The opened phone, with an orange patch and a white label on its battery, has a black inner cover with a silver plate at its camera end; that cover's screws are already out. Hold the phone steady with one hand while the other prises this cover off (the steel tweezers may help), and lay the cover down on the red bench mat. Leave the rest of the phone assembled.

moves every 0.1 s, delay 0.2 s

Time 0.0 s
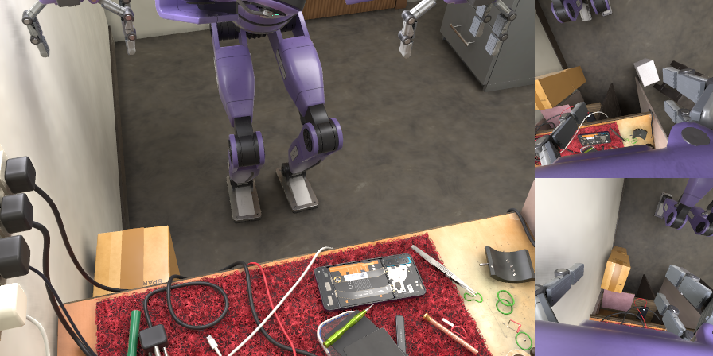C548 R422631444500600500597500524128e502595437 L572629441500600500597500524128e629595496

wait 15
Re497509494
Re493518488
R500500499500500500460e490520487 L500500500500500500460
R501500498500501501460 L500501499500501500460
R502499497499503502460 L499501498499502500460
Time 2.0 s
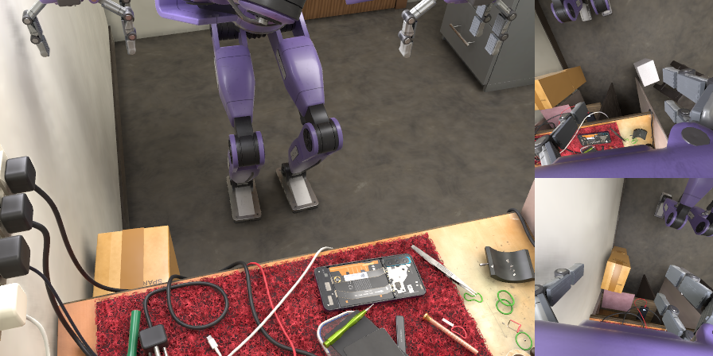C548 R422631444500600500597500524128e501599434 L572629441500600500597500524128e629595496

R505498494498506505500e512507503 L498501495498504500500
R506497490498509509460 L497503491498506500500
R509495484497512513460 L497505487497508500460
R512494479496516516460 L496506485495510500460
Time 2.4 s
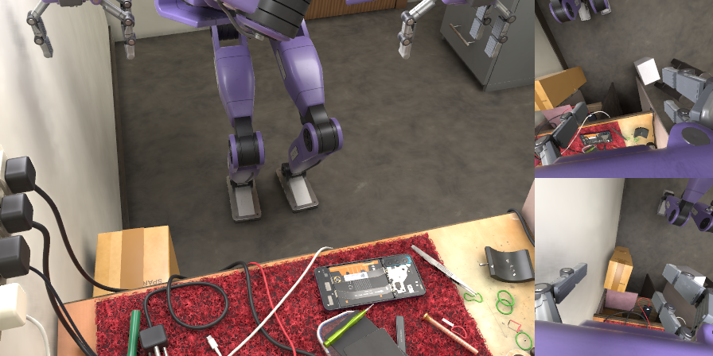C548 R423631443496600499598504519113e502604433 L571629440500600498598500521123e628595496

R515493475493519520460 L495506483494513500460
R516492471491521523460 L493506480493516499460
R518490467488521526460e517571507 L492508476493518498469
R520489463485521529460e506578507 L491509474492520497500
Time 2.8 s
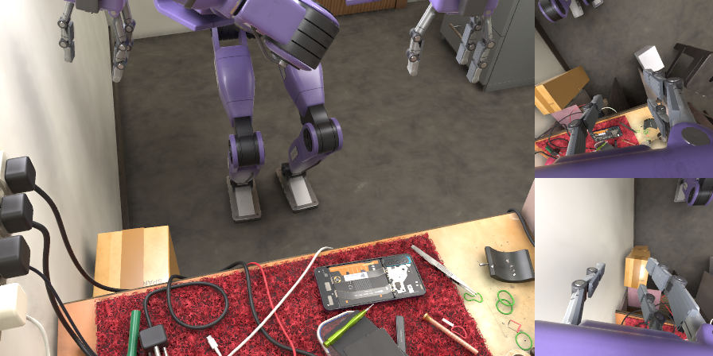C548 R428628434471596495596529495060e513620435 L569632434500600492600500505071e628597493

R521490462482518530500e503574513 L490509472491523497500
R521490462481515530500e506563520 L489510471490525496500
R521489461479510531500e503558522 L487510470489527494500
R521489460479505532500e493559520 L487511470489528493500
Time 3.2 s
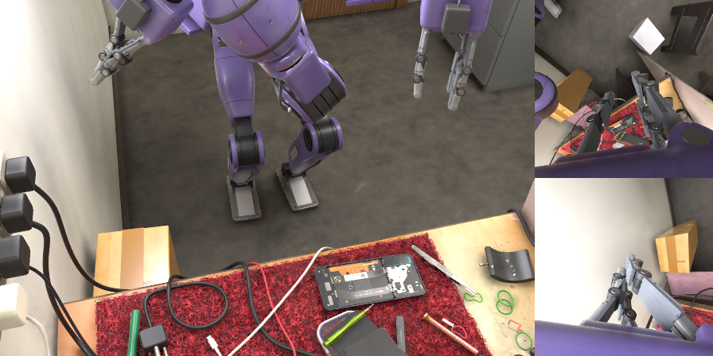C548 R437624419432573490569559458000e518652439 L566635422500598481597495474040e626598488

R521489459479499533500 L487510470489529491500
R521490459480493533500e472559517 L487509472489529490500e495503491
R521493459484485532500e463559518 L486509474489528489500
R521496460488478532500e458558523 L487509474489528488500
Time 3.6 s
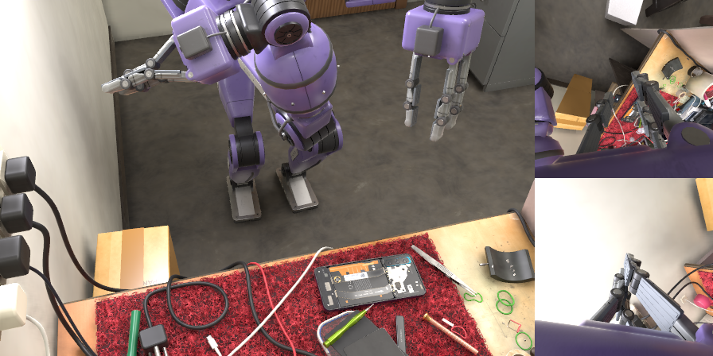C548 R448619402406529480535565432000e515677448 L561640409500594466576478439040e623601483

R522502464495471530500e458556530 L488509475490528487500
R522508469503466528500e457551535 L489508477490528486500
R521513477509465526500e457544534 L489507480491527485500
R520516484512467523500e453535528 L490507482492525485500
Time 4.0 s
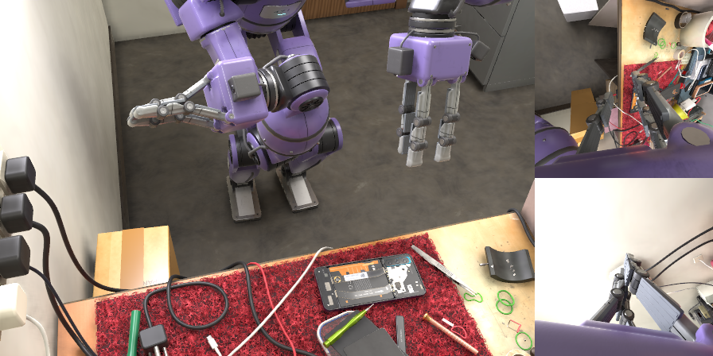C548 R458618385416481450528565429000e499702458 L556644397499588453539457418040e621603478

R520519489514468522500e441526518 L491508482492523485500
R523520491515468522500e425516508 L491507482491524484500
R527523493516467522500 L492508482492525482500
R532525493516466522500 L492507482492525481500
